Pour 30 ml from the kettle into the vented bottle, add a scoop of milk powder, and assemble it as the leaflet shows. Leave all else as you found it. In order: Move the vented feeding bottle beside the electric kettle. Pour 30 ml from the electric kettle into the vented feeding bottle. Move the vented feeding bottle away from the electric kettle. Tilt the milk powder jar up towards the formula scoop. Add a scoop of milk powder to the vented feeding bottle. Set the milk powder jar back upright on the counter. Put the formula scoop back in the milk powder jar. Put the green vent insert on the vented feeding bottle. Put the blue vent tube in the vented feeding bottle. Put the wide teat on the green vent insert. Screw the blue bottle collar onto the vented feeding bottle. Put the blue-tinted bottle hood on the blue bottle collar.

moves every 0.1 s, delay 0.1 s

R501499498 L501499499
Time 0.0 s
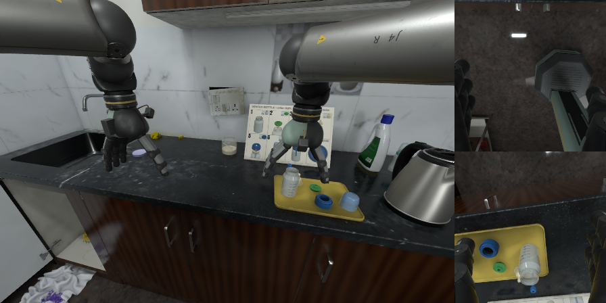C526 R546563347500600500404500529126t500425645i523574647m500574647r477574647e565495271 L445557345500600499596500471126t500576645i523426647m500426647r477426647e408489278 E517526

R501498498 L501498499
R501495499e499497502 L501494498e501496502
R500491499e499492502 L500490498e500491502
R500486498e500488502 L500486499e501486502
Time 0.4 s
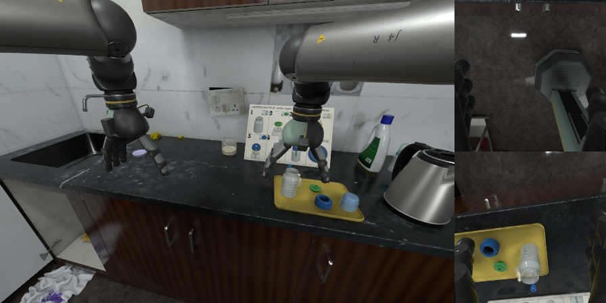C526 R546563347500600500404500529126t500425645i523574647m500574647r477574647e565496271 L445557345500600499596499471126t500576645i523426647m500426647r477426647e408489278 E517526

R501483498e499485502 L501483499e501483502
R501479499e498481501 L501478498e502480501
R501476499e496480501 L501475498e503478501
R501473498e495479501 L500473499e505477500
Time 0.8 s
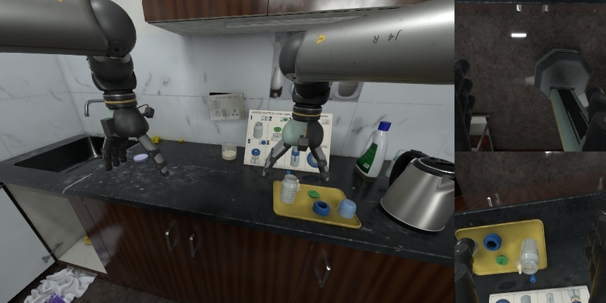C526 R546562347500600500404500529126t500425645i523574647m500574647r477574647e565496271 L445556345500600499596499471126t500576645i523426647m500426647r477426647e408490278 E517526

R500475498e496480501 L500475499e504478501
R500479499e498481502 L501478498e502480502
R501480499e499481502 L501480498e501480502
R501480498e499481502 L501480499e501480502
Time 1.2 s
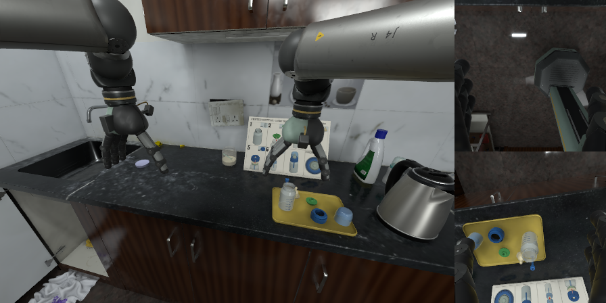C526 R546561348500600500404500529126t500425645i523574647m500574647r477574647e564496271 L445555345500600499596500471126t500576645i523426647m500426647r477426647e409489278 E517526

R500478498e498480501 L501478499e502479502
R501480498e499481502 L501479498e501480502
R501479498e499481502 L500478498e501480502
R501480499e499481502 L500479498e501480502
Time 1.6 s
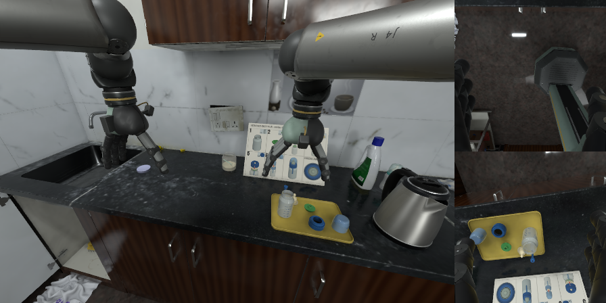C526 R546561347500600500404500529126t500425645i523574647m500574647r477574647e564496271 L445555345500600499596500471126t500576645i523426647m500426647r477426647e409489278 E517526

R500479499e498481502 L501479499e501480502
R500479498e499481502 L501479499e501480503
R501479498e499481502 L501478498e502480502
R501479498e499481502 L501479498e501480502
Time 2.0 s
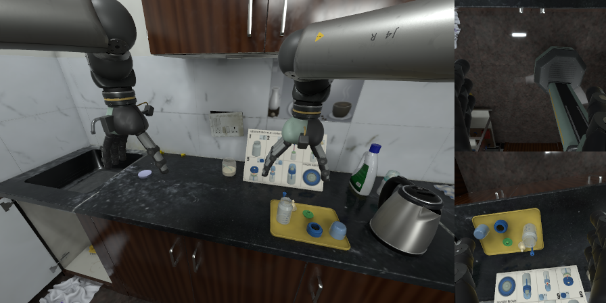C526 R546561347500600500404500529126t500425645i523574647m500574647r477574647e564496271 L445555345500600499596499471126t500576645i523426647m500426647r477426647e409489278 E517526

R501479498e499481502 L501479498e501479502
R501479498e499481502 L501479498e502479502
R501479499e498481501 L501478499e502479502
R501479499e498481501 L501478499e502480502
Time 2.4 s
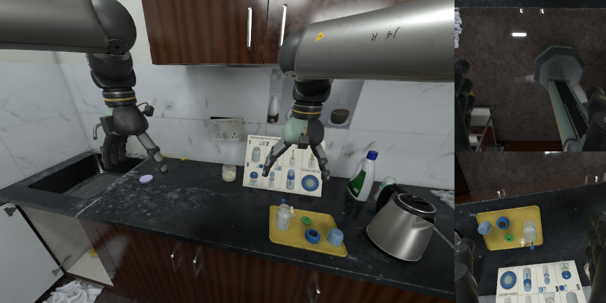C526 R546561347500600500404500529126t500425645i523574647m500574647r477574647e564496271 L445555345500600499596500471126t500576645i523426647m500426647r477426647e409489278 E517526

R500480498e499481502 L501479498e501480502
R501479498e499481502 L500479498e501480502
R501479498e499481502 L500479498e501480502
R501479498e499481502 L501479498e502480502
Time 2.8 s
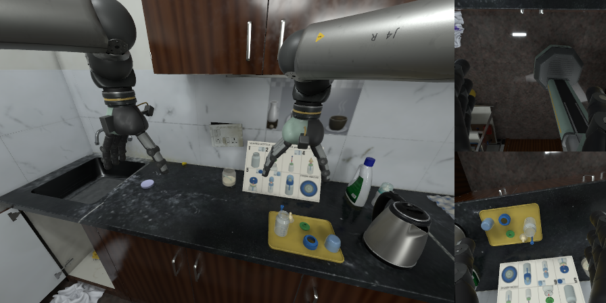C526 R546561347500600500404500529126t500425645i523574647m500574647r477574647e564496271 L445555345500600499596500471126t500576645i523426647m500426647r477426647e409489278 E517526

R501479498e498481502 L501478499e502480502
R501479498e498481502 L501478499e502480503
R500481498e500482502 L501481498e500481503
R500485498e503483503 L501485498e498483504
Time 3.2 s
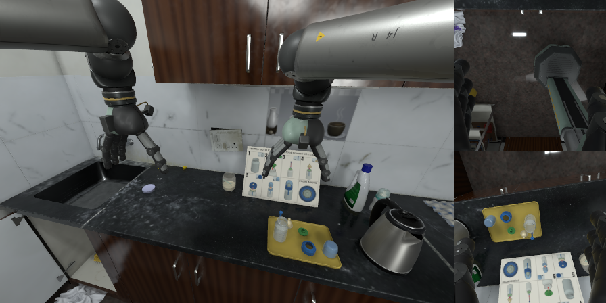C526 R546561347500600500404500529126t500425645i523574647m500574647r477574647e564496271 L445555345500600499596500471126t500576645i523426647m500426647r477426647e409489278 E517526

R501489498e503487503 L501489498e498487504
R501493499e500494502 L501493499e500493503
hold
hold
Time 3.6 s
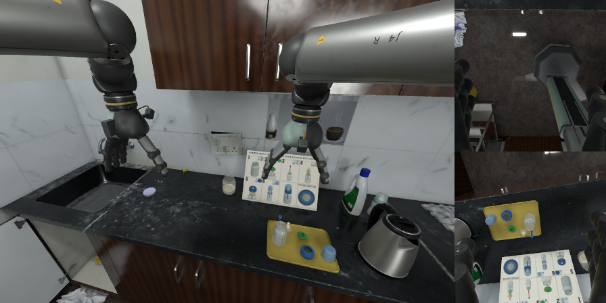C526 R546563347500600500404500529126t500425645i523574647m500574647r477574647e565495271 L445557345500600499596500471126t500576645i523426647m500426647r477426647e408489278 E517526

hold
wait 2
E494503
E473513
E441528
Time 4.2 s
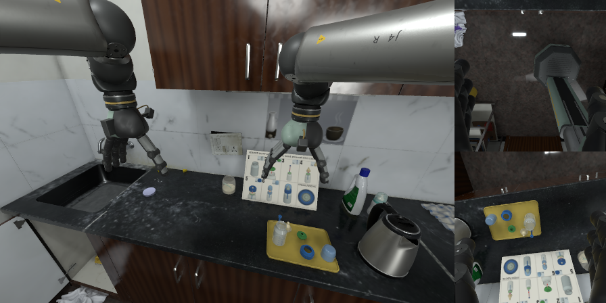C526 R544563348500600500404500528126t500425645i523574647m500574647r477574647e564495272 L443557344500600499596499472126t500576645i523426647m500426647r477426647e407489277 E516526

E411542
E396550
E399548
R502499498 E424537
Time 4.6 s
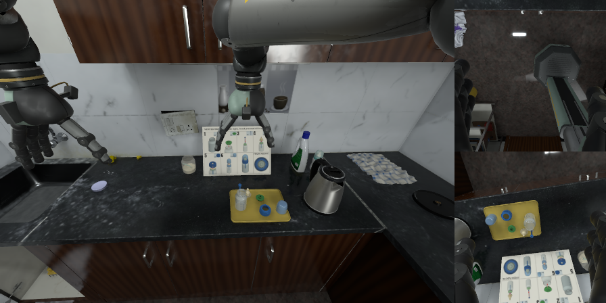C535 R506560356500600500400500497126t500425645i523574647m500574647r477574647e548492290 L411554322501600499600499503126t500576645i523426647m500426647r477426647e397486247 E498535

hold
hold
hold
hold
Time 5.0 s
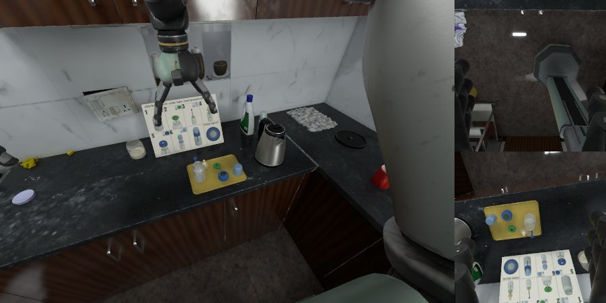C542 R473557354500600500404500471126t500425645i523574647m500574647r477574647e531489301 L390551296501600500596499529126t500576645i523426647m500426647r477426647e396483220 E483542

hold
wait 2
R505501510504500504500t500501500 L496501487500486497500t500497500i500503500m500503500r500503500e499501489
R508506523508500508500t500507502i500497501m500497501r500497501 L491504475500471493500t500493500i500507500m500507500r500507500e498501476
R512521529512500512500t500501500i500499500m500499500r500499500 L491507472499466490500t500490500i500510500m500510500r500510500e495504474
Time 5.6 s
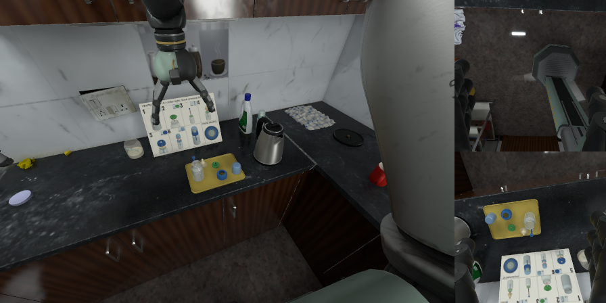C542 R473557356498600503404499471126t500425645i523574647m500574647r477574647e534489302 L389552294502600500593498537126t500575645i523427647m500427647r477427647e396483218 E483542

R512537528515500515500t500503500i500496500m500496500r500496500 L491510476498466490500t500489500i500510500m500510500r500510500e491508479
R509549521517500518500t500502499i500496500m500496500r500496500 L492512480497467490500t500490500i500510500m500510500r500510500e488511482
R505556512518500519500t500505499i500495499m500495499r500495499 L493513481496467489500t500492500i500510500m500510500r500510500e487512483
R503558505518500519500t500503499 L493515482495467488500t500494500i500511500m500511500r500511500e488513484
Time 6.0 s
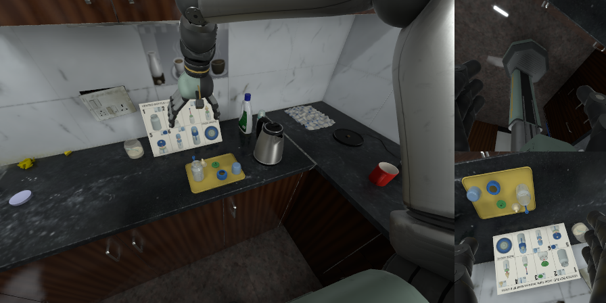C542 R476572369478595523406485469123t500429646i523569647m500569647r477569647e559497316 L384556283517598502561488578106t500563645i523439647m500439647r477439647e392486206 E483542

R503556502517500518500t500504499i500496499m500496499r500496499 L494515483494468488500t500494500i500511500m500511500r500511500e485516485
R503551501512505519500i500495500m500495500r500495500 L496516486493468487500t500494500i500511500m500511500r500511500e484517486
R503544501506510520500t500503500i500494500m500494500r500494500 L498517489492468486500t500493499i500511500m500511500r500511500e484519487
R503533502499516521500t500503500i500494500m500494500r500494500 L500518492491470486500t500492499i500511500m500511500r500511500e485520489
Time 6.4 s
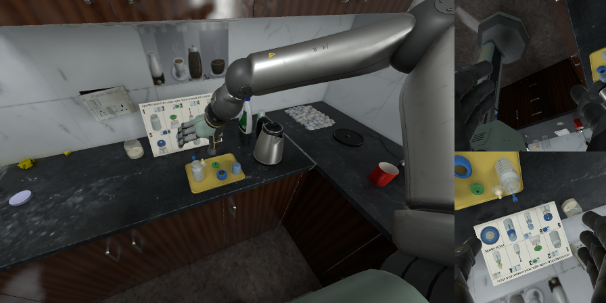C542 R476596372455577545411467467112t500434645i523564646m500564646r477564646e577514325 L381563277534594506512489599087t500556646i523452647m500452647r477452647e385494198 E483542

R504527501493520522500t500503500i500495500m500495500r500495500 L502518494490470486500t500491500i500505500m500505500r500505500e483523490
R503522501491521523500t500503500 L503518497489470485500t500490500i500505500m500505500r500505500e483524492
R502521501490520523500t500503500i500497500m500497500r500497500 L503519500488471484500t500490500i500504500m500504500r500504500e482527493
R502521501489519524500t500504500 L504519503487472484500t500490500
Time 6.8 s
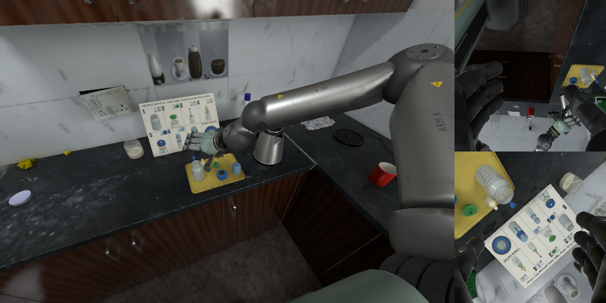C542 R477610373445563555424435499103t500437645i523558646m500558646r477558646e586533330 L382572275552584513461510592067t500546645i523461647m500461647r477461647e376507191 E483542

R502521501488518524500t500504500i500497500m500497500r500497500e513534503 L506519507486473484500t500493499i500506499m500506499r500506499
R503522501488517524500t500504500e510533502 L507519511485474483500t500500499i500501500m500501500r500501500
R502521502488517525500t500504501i500497501m500497501r500497501 L508519514484474482500t500499500e482536504
R502522502487516526500t500516501i500490501m500490501r500490501 L509519518483475482500t500498500e484537506
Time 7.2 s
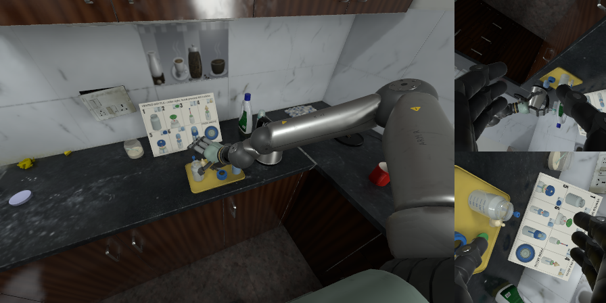C542 R477618374441554559451417527096t500441645i523555646m500555646r477555646e590544331 L384580278564574519437537568055t500539645i523466646m500466646r477466646e369521191 E483542

R502520501488515526500t500502500i500497500m500497500r500497500 L510518521482476482500e483544510
R503521501487514526500t500501500i500501500m500501500r500501500 L511517526482477481500t500498500e484547513
R502521502487512526500t500504500i500497500m500497500r500497500 L511516529482478481500e489537514
R502520502487511525500t500498499i500500499m500500499r500500499 L511515531481479482500e492524513
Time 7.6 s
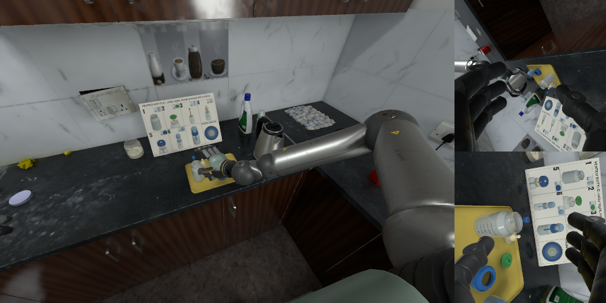C542 R478629375436541565500416554087t500447646i523551647m500551647r477551647e594564330 L388589290576558528436573523055t500538645i523465647m500465647r477465647e361543196 E483542

R502519501488510525500t500501499i500498500m500498500r500498500 L511513532482480482500e496513512
R502516501489509523500t500503499i500499500m500499500r500499500 L511510531484482483500e497502510
R502514501490507520500t500501499i500500501m500500501r500500501 L509507529486485485500e497495512
R502513501491506518500i500499500m500499500r500499500 L508507527487486487500e498494514
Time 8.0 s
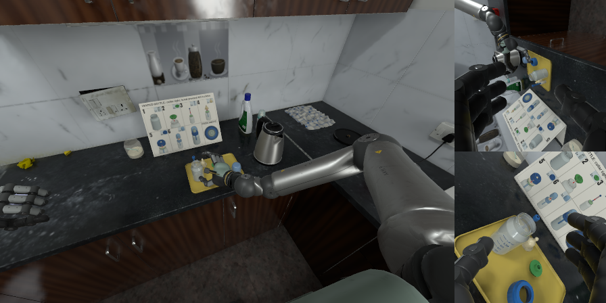C542 R478636376433531567533432565083t500448645i523549647m500549647r477549647e593574328 L392594302581547535454588489055t500538645i523465647m500465647r477465647e359545199 E483542

R501514500490505518500t500500501 L508507529488486486500e499495519
R501514500490505520500t500506501i500497500m500497500r500496500 L509506531488487485500e497496521
R501515501490505520500t500502500i500499500m500499500r500499500 L509506532486487484500e498497527
R502517501488505522500t500504500i500498500m500498500r500498500 L509507535485485483500e498500531
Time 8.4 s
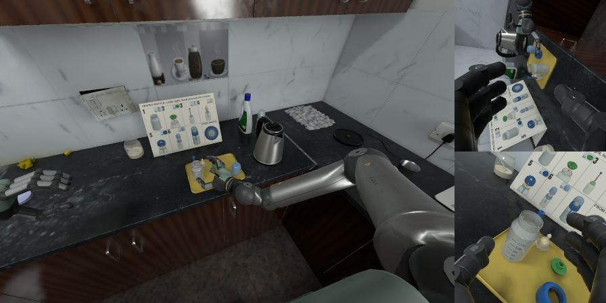C542 R478643377431522569555455570080t500450645i523548647m500548647r477548647e592585326 L395597316582537543478590463055t500538645i523465647m500465647r477465647e358543207 E483542

R502517502487504523500t500509500i500495500m500495500r500495500 L510507538484485481500e499504535
R502516501488504521500t500499500i500500499m500500499r500500499 L510508541483484479500e500507541
R501513500491503518500t500505500i500496500m500496500r500496500 L510510544482483477500e502510546
R501508500495501512500t500496500i500502500m500502500r500502500 L509509538484485479500e506503549
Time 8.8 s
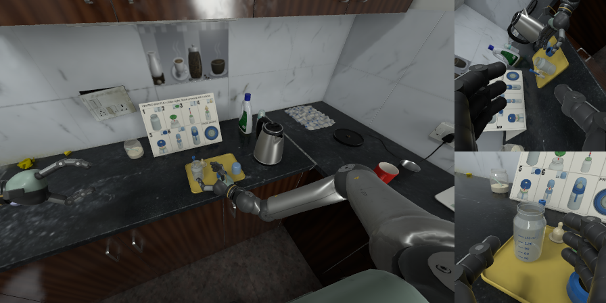C542 R479650378430513570569489571071t500456645i523545647m500545647r477544647e588595322 L398601333581526553514579440055t500538645i523465647m500465647r477465647e358544222 E483542

R502502500498500504500i500501500m500501500 L507508527489489484500e514490555
L506505518492493489500e522482563
L505500509496496493500e524484557
L504497503499499497500e515493531
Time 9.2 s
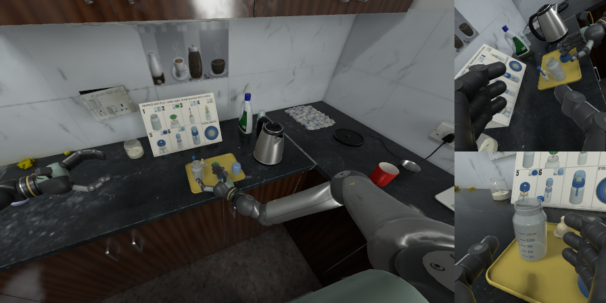C542 R479652378429509570570500571075t500453645i523546647m500546647r477546647e588599320 L400605346576518562543558431055t500538645i523465647m500465647r477465647e364540246 E483542

L503498499
hold
hold
hold
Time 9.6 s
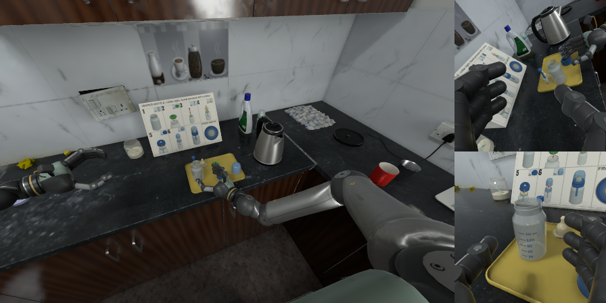C542 R479652378429509570570500571076t500452645i523546647m500546647r477546647e587599320 L400604347576516563545556430055t500538645i523465647m500465647r477465647e367538253 E483542

hold
hold
L502498499
L503498498
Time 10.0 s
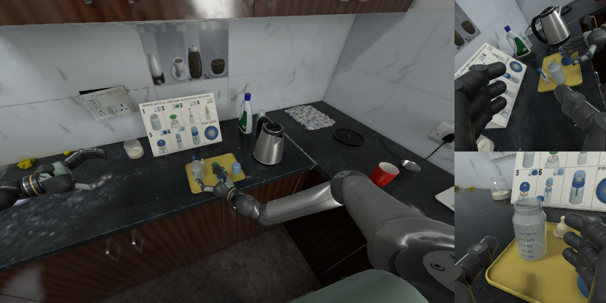C542 R479652378429509570570500571076t500452645i523546647m500546647r477546647e587599320 L400604347576516563545556430055t500538645i523465647m500465647r477465647e367538253 E483542

hold
hold
R496502504
R489506510
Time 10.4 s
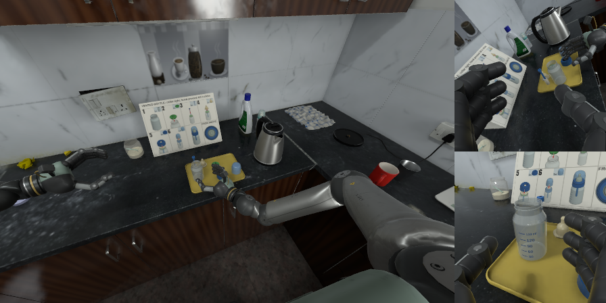C542 R479652378429509570570500571076t500452645i523546647m500546647r477546647e587599320 L401604347576516563545556431055t500538645i523465647m500465647r477465647e367537253 E483542

R483509515500501501500
R480509518t500501500i500498500m500498500r500498500
R481507517t500503500
R485504515t500501500r500499500e482510498
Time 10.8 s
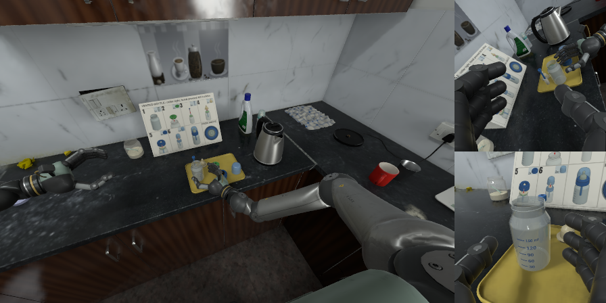C542 R471656386430508571571501570075t500452645i523545646m500545646r477545647e577603321 L401604347576516563545556430055t500538645i523465647m500465647r477465647e367537253 E483542

R489502511e488510496
R493501508t500504500i500497500m500497500r500498500e491508497
R497501503t500501500i500499500m500499500r500499500
Rt500502500i500498500m500498500r500498500
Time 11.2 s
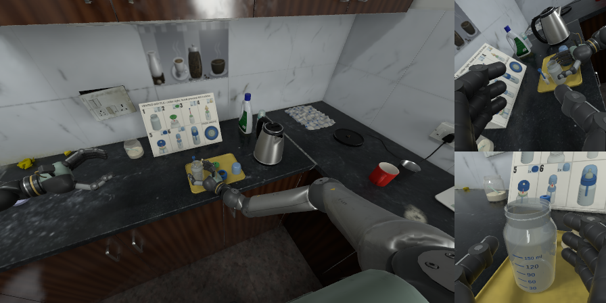C542 R466658390430509571571501570072t500454645i523544647m500544647r477545647e574606320 L401604347576516563545556430055t500538645i523465647m500465647r477465647e367537253 E483542

Rt500499500i500501500m500501500r500499500
Rt500501500i500498500m500498500
Rt500504500i500495500m500495500r500495500
hold
Rt500504500i500495500m500495500r500495500
Rt500505500i500495500m500495500r500495500
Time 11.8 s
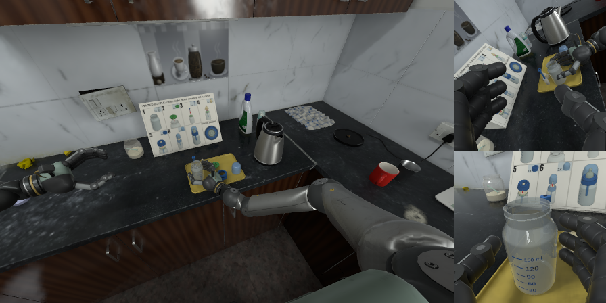C542 R466658390430509571571501570065t500457645i523540647m500540647r477540647e574607320 L401604347576516563545556430055t500538645i523465647m500465647r477465647e367537253 E483542

Ri500495500m500495500r500495500
Rt500505500i500495500m500495500r500495500
Rt500505500i500495500m500495500r500495500
Rt500500499i500495500m500495500r500495500
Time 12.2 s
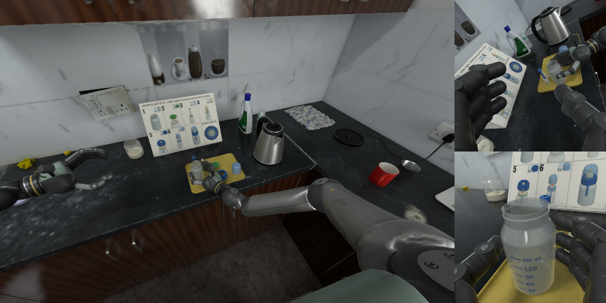C542 R466658390430509571571501570056t500461645i523534647m500535647r477535647e574607320 L401604347576516563545556430055t500538645i523465647m500465647r477465647e367537253 E483542

Ri500495500m500501500r500500499
Rt500503499i500499500m500499500r500499500
Rt500508499m500498500r500498500
Rt500512498i500498499m500495499r500495499
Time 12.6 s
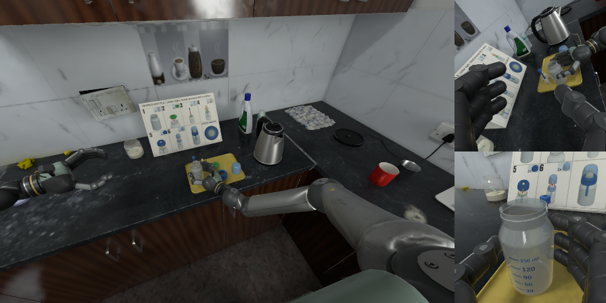C542 R466658390430509571571501570055t500460645i523531647m500533647r477534646e574607320 L401604347576516563545556430055t500538645i523465647m500465647r477465647e367537253 E483542

Rt500512498i500496499
R501499500i500495499m500494499r500494499
hold
hold
hold
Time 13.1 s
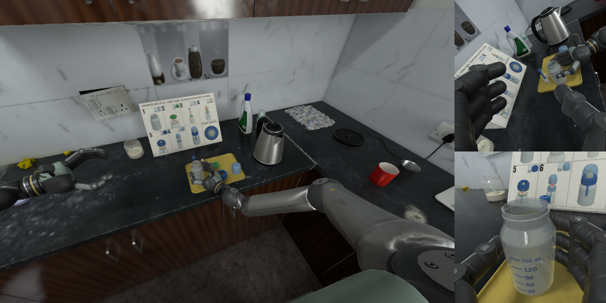C542 R466658391430509571571501570052t500463645i523532646m500533647r477533646e573607320 L401604347576516563545556430055t500538645i523465647m500465647r477465647e367537253 E483542

L501498499
L498498499500499501500
L493498498500498502500
L488498496500497502500
L482496494499496503500e494498487
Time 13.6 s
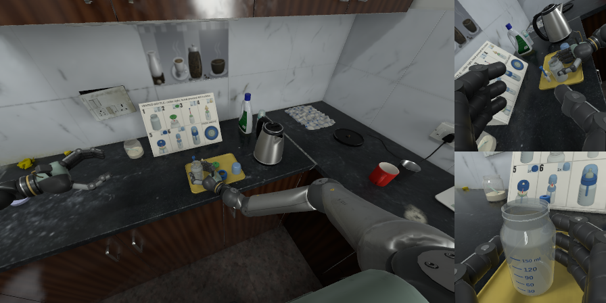C542 R466658390430509571571501570052t500463645i523532646m500533647r477533646e573607320 L398604346575518564546557431055t500538645i523465647m500465647r477465647e367536252 E483542

L477495492499495503500e493497481
L472496490499494504500e493496477
L469497488498493504500e492497475
L467496485498493503500e492499472
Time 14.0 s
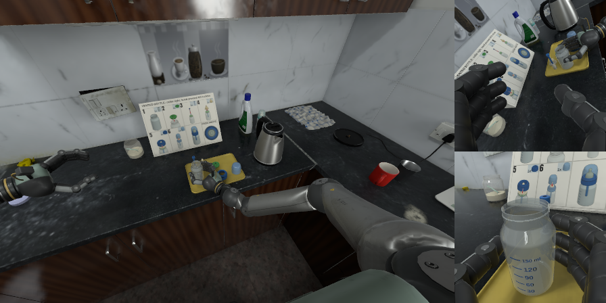C542 R466658391430509571571501570052t500463645i523532646m500533647r477533646e574607320 L387603343568523570548558434055t500538645i523465647m500465647r477465647e364535243 E483542

L467498482497492502500e492501469
L467500479497492502500e493502465
L470501477497492501500e492507463
L473503475497492499500e494510462
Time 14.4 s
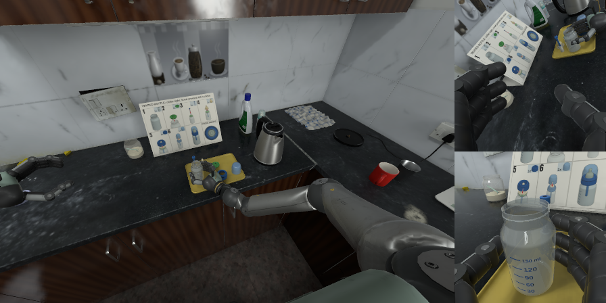C542 R466658391430509571571500570052t500463645i523532646m500533647r477533646e574607320 L371603335559527576554557438055t500538645i523465647m500465647r477465647e361534229 E483542

L478506475497493497500e495515464
L481508477498493495500e496521465
L485509481498493494500e498525466
L490510485498494493500e499531468
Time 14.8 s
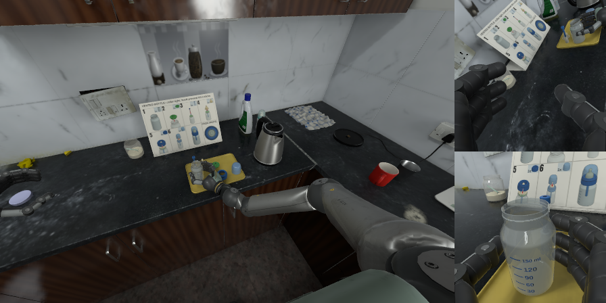C542 R466658391430509571571501570052t500463645i523532646m500533647r477533646e573607320 L361607326551527581564551443055t500538645i523465647m500465647r477465647e359540212 E483542

L496510489499495492500e500536472
L500511494500495491500e502539478
L504511500500496490500e504543485
L504512507500495490500e505547491
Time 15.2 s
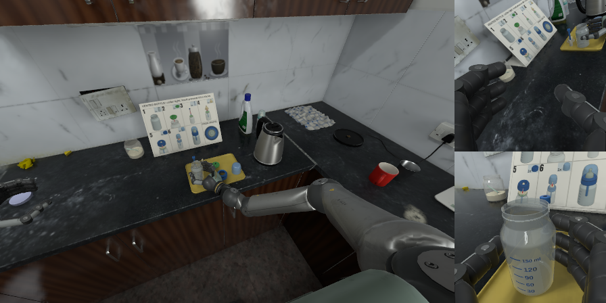C542 R466658391430509571571501570052t500463645i523532646m500533647r477533646e573607320 L358612323548521585575541448055t500538645i523465647m500465647r477465647e359555199 E483542

L502514513499494490500e506547498
L502515519499494490500e508548505
L506514525498494490500e509546512
L513513529497496490500e510544519
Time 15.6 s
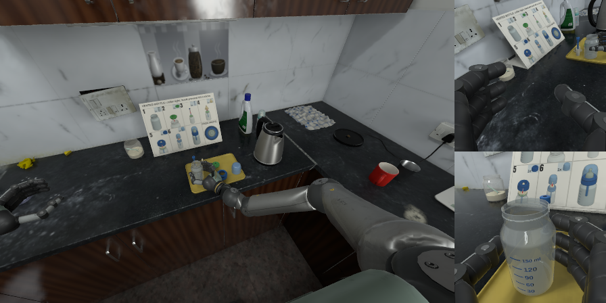C542 R466658391430509571571500570052t500463645i523532646m500533647r477533646e574607320 L359619330544515589584528454055t500538645i523465647m500465647r477465647e362575198 E483542

L521510531497499491500e510539525
L527507532498501491500e510534530
L533503533498503492500e511530533
L537499531497505493500e512526535
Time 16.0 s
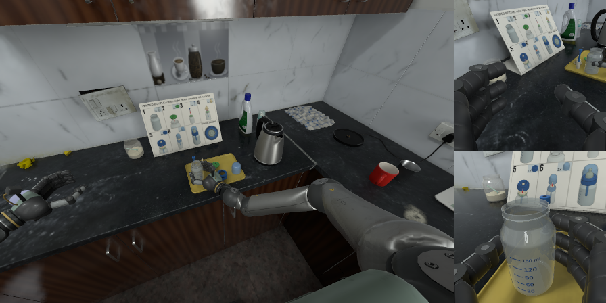C542 R466658391430509571571501570052t500463645i523532646m500533647r477533646e574607320 L368623344545511589588513454055t500538645i523465647m500465647r477465647e366593208 E483542

L539496530498506494500e512521536
L540493528498507496500e511516535
L539491525498507497500e510512534
L537489521499507497500e510509531
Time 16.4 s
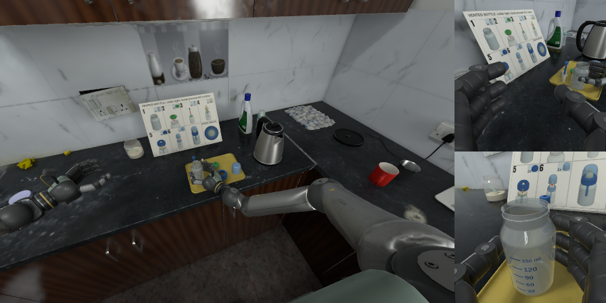C542 R466658391430509571571501570052t500463645i523532646m500533647r477533646e573607320 L385622358555510583583504445055t500538645i523465647m500465647r477465647e371602222 E483542

L534489516499507498500e510506527
L530490513499506499500e509504524
L524491510500505499500
L519493507500504499500
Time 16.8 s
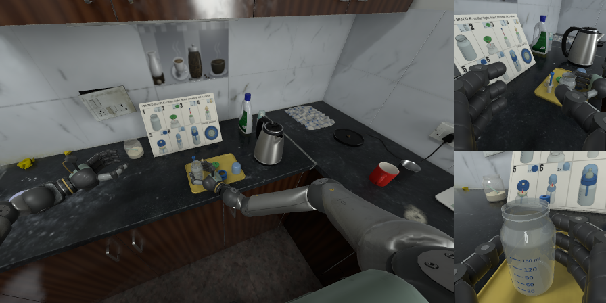C542 R466658391430509571571501570052t500463645i523532646m500533647r477533646e573607320 L399618365563509577578501437055t500538645i523465647m500465647r477465647e375606234 E483542

L512495504
L506497501500501500500
hold
hold
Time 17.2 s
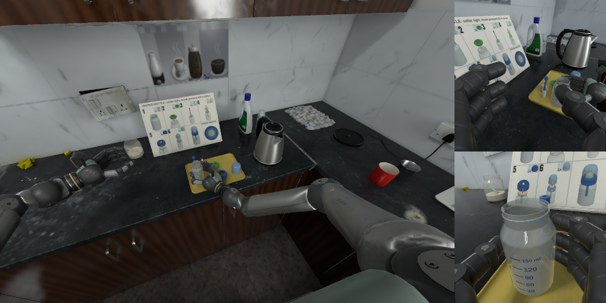C542 R466658391430509571571501570052t500463645i523532646m500533647r477533646e573607320 L403616367565508575576500435055t500538645i523465647m500465647r477465647e376606238 E483542

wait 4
L500498499
hold
L501499499
hold
R501498499
R501489499
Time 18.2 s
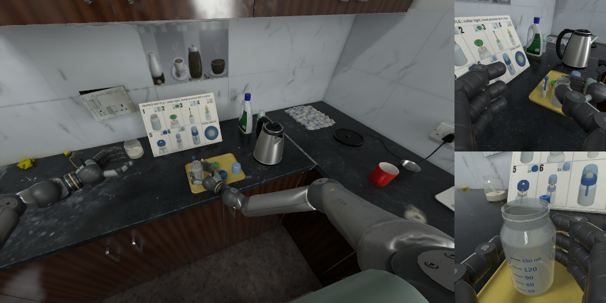C542 R466658391430509571571501570052t500463645i523532646m500533647r477533646e573607320 L403616367565508575576500435055t500538645i523465647m500465647r477465647e376606238 E483542

R501478499e512496500
R504469494
R509468486
R517473477501499500500
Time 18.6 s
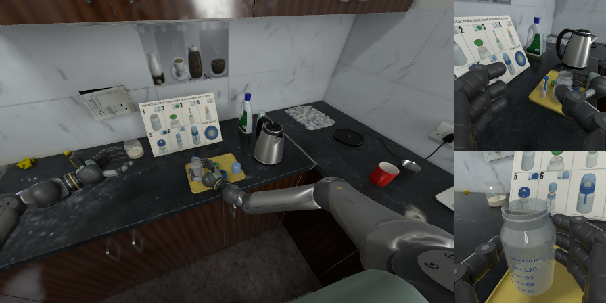C542 R467648389430509571571501570052t500463645i523532646m500533647r477533646e582603320 L403616367565508575576500435055t500538645i523465647m500465647r477465647e376606237 E483542

R523482466e530490493
R526488461e530492490
R527488461500499501500e529494488
R526489461e529494487
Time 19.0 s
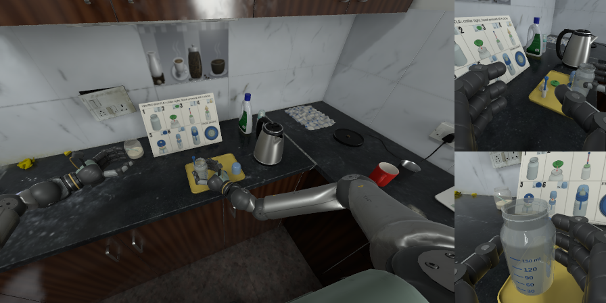C542 R475641376429509570571500571052t500463645i523532646m500533647r477533646e592600317 L403616367565508575576500435055t500538645i523465647m500465647r477465647e376606238 E483542

R526489461e527494486
R526489461501499501500e526494485
R526489462e526493485
R522490467500499500500
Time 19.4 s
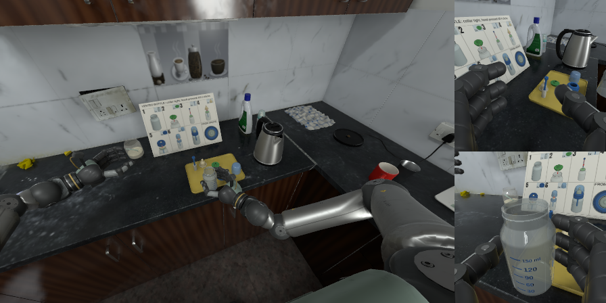C542 R486637359428509569570500572052t500463645i523532646m500533647r477533646e605597311 L403616367565508575576500435055t500538645i523465647m500465647r477465647e376606238 E483542

R516492476500499500500
R509496487
hold
hold
